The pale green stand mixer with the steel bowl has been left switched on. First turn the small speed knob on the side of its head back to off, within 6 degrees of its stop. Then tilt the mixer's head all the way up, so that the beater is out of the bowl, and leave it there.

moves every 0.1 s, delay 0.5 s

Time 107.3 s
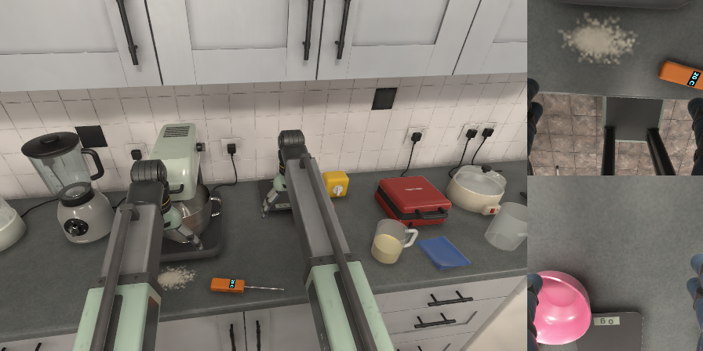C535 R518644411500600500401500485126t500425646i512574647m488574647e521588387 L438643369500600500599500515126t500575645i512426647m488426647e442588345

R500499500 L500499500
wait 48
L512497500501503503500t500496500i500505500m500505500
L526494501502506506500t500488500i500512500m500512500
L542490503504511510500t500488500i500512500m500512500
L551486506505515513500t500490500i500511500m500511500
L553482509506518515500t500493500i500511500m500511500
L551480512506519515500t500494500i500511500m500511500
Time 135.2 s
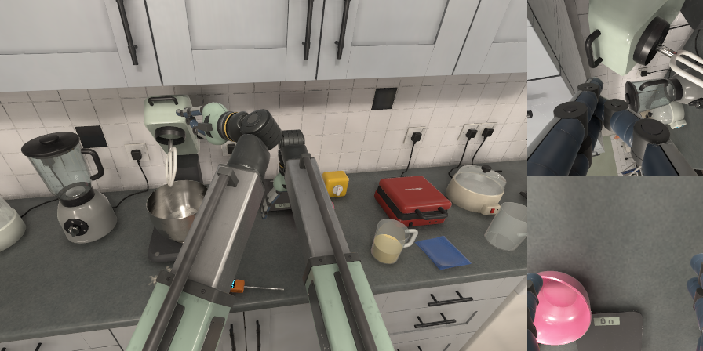C535 R518644411500600500401500485126t500425646i512574647m488574647e521589387 L454564402426519564503597475000t500484642i512480657m488482657e492564342

Lt500479481
Lt500482483
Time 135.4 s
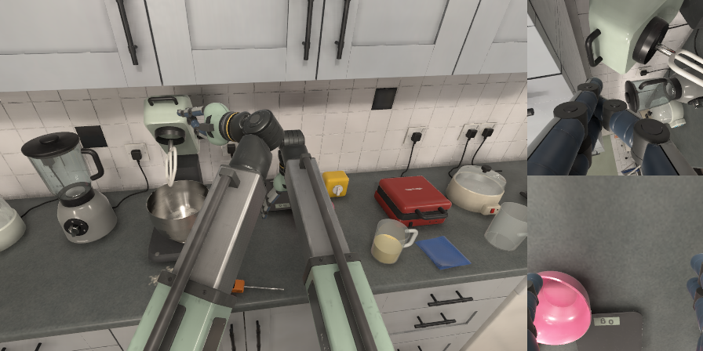C535 R518644411500600500401500485126t500425646i512574647m488574647e521589387 L455564402426519564503597475000t500484642i512480658m488482657e492564341

Lt500481483
hold
Lt500480482
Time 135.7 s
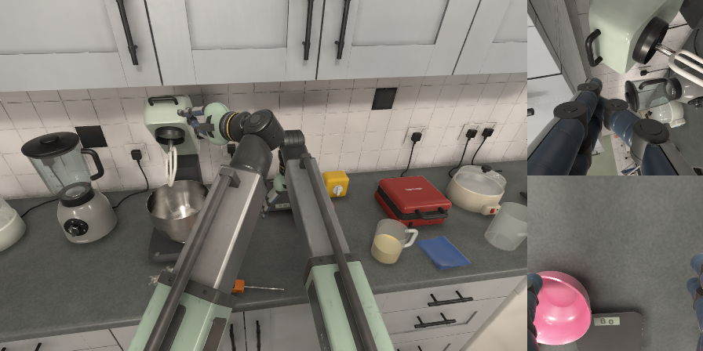C535 R518644411500600500401500485126t500425646i512574647m488574647e521589387 L455564401426519564503597475000t500484642i512480658m488482657e493564341

Lt500483484
Lt500481483
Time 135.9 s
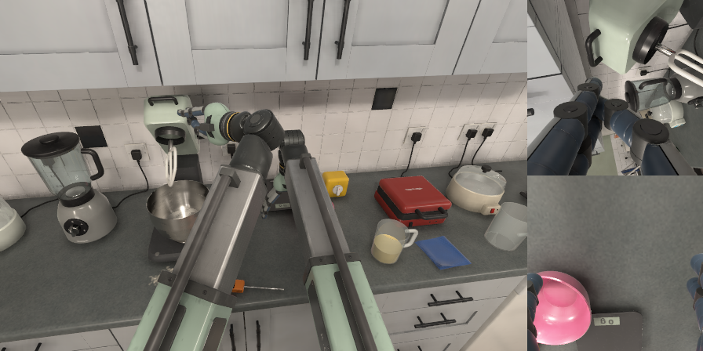C535 R518644411500600500401500485126t500425646i512574647m488574647e521589387 L455564402426519564503597475000t500484642i512480658m488482657e493564341

Lt500482483
Lt500479481
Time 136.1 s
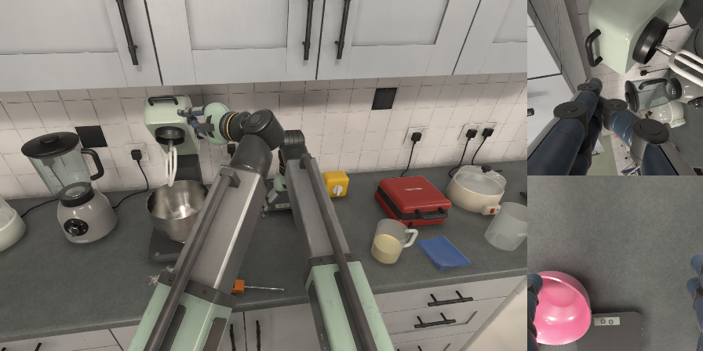C535 R518644411500600500401500485126t500425646i512574647m488574647e521589387 L455564402426519564503597475000t500484642i512480658m488482657e493564341

Lt500482484
Lt500481483
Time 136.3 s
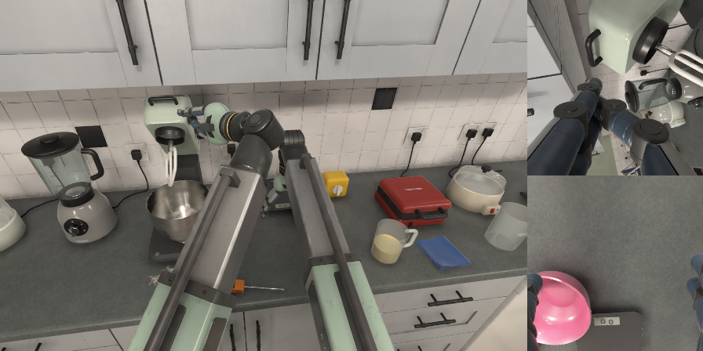C535 R518644411500600500401500485126t500425646i512574647m488574647e521589387 L455564402426519564503597475000t500483642i512480658m488482657e493564341

hold
Lt500480482
Lt500481483
Lt500484485
Lt500483484
hold
Lt500483485
Lt500483484
Lt500483485
hold
Lt500483484
Lt500483485
hold
Lt500482484
Lt500483485
hold
Lt500482484
Lt500483485
hold
Lt500482484
Lt500483485
hold
Lt500482484
Lt500483485
hold
Lt500482484
Lt500483485
hold
Lt500482484
Lt500483485
hold
Lt500482484
Lt500483485
hold
Lt500482484
Lt500483485
hold
Lt500482484
Lt500483485
hold
Lt500482484
Lt500483485
hold
Lt500482484
Lt500483485
hold
Lt500482484
Lt500483485
hold
Lt500482484
Lt500483485
hold
Lt500482484
Lt500483485
hold
Lt500482484
Lt500483485
hold
Lt500482484
Lt500483485
hold
Lt500482484
Lt500483485
hold
Lt500482484
Lt500483485
hold
Lt500482484
Lt500483485
hold
Lt500482484
Lt500483485
hold
Lt500482484
Lt500483485
hold
Lt500482484
Lt500483485
hold
Lt500482484
Lt500483485
hold
Lt500482484
Lt500483485
hold
Lt500482484
Lt500483485
hold
Lt500482484
Lt500483485
hold
Lt500482484
Lt500483485
hold
Lt500482484
Lt500483485
hold
Lt500482484
Lt500483485
hold
Lt500482484
Lt500483485
hold
Lt500482484
Lt500483485
hold
Lt500482484
Lt500483485
hold
Lt500482484
Lt500483485
hold
Lt500482484
Lt500483485
hold
Lt500482484
Lt500483485
hold
Lt500482484
Lt500483485
hold
Lt500482484
Lt500483485
hold
Lt500482484
Lt500483485
hold
Lt500482484
Lt500483485
hold
Lt500482484
Lt500483485
hold
Lt500482484
Lt500483485
hold
Lt500482484
Lt500483485
done
